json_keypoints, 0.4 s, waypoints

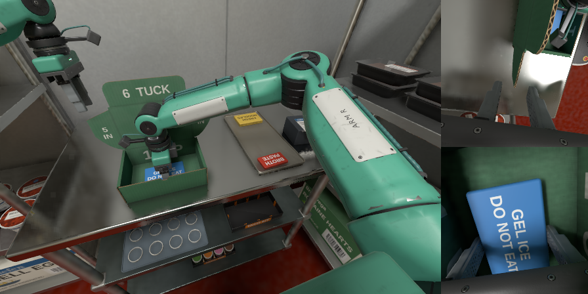R 569 22 15, 0 1 -100, 100 -1 0, 85. L 666 189 247, -8 -6 -99, -100 2 8, 36. Base. Head -18 40. Camera 137 -25 467, 73 -24 -65, -31 -95 0
{"right": {"points": [569.6, 20.8, 135.4, 517.0, 22.4, 15.5, 621.8, 21.0, 15.3]}, "left": {"points": [675.6, 196.4, 366.8, 638.7, 189.3, 249.5, 694.1, 188.0, 245.3]}, "base": [0.0, 0.0, 0.000], "head": [-0.313, 0.698]}

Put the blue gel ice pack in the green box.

{"right": {"points": [570.3, 20.6, 135.5, 511.3, 22.4, 15.5, 629.1, 20.5, 15.4]}, "left": {"points": [675.5, 196.3, 366.9, 638.6, 189.3, 249.6, 694.0, 188.0, 245.3]}, "base": [-0.1, 0.0, 0.000]}
